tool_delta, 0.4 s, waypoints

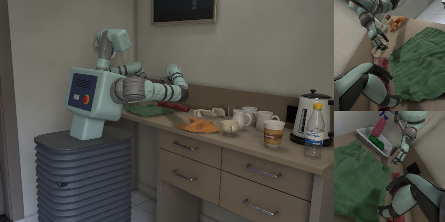R 0 320 2013, 0 100 0, -35 0 94, 40, tips 13 13 104, 18 66 105, 4 66 105. L -124 325 2170, 2 100 3, -86 0 51, 41, tips 12 -12 104, 18 -66 105, 3 -66 105. Base. Camera 1259, 0 20 98, 100 -2 0

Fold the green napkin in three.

R630573509499500509501t500499500m499501500 L486467535502484518501t501500500i500500500m500500500 B500500500
